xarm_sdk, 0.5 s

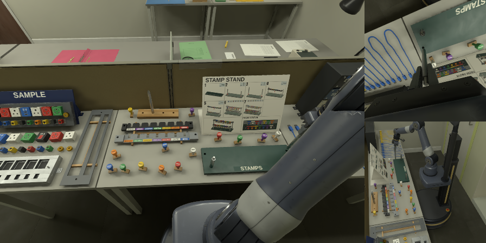R 396 -380 171, 17 0 -99, 5 100 1, 15. Head -3 50. Camera 17 148 717, 64 -3 -77, -5 -100 0
arm.set_servo_cartesian([396.0, -380.3, 170.7, 179.6, 9.9, 177.1])
arm.set_gripper_position(117)
head.move(-2.9, 49.9)

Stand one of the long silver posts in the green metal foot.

arm.set_servo_cartesian([392.7, -381.2, 146.7, 179.7, 9.8, 177.1])
arm.set_gripper_position(0)
head.move(-3.1, 50.0)
